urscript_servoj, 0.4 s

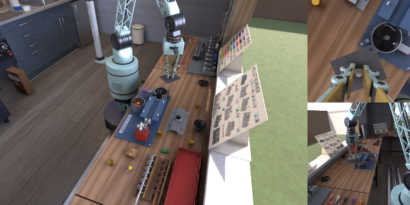R joints 122 17 120 2 43 37, -272 -502 152, 2 -1 -100, -35 94 -2, 18. Torso joints 22. Base. Camera -1314 -692 823, 72 21 -66, 30 -95 3
servoj([2.1249, 0.2888, 2.0946, 0.0296, 0.7546, 0.6408])
rq_move(228)
set_torso([0.022])
set_base([0.000, 0.000, 0.0000])

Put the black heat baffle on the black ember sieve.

servoj([2.2311, 0.3186, 2.0433, 0.0028, 0.7789, 1.1210])
rq_move(255)
set_base([0.000, 0.000, -0.0001])
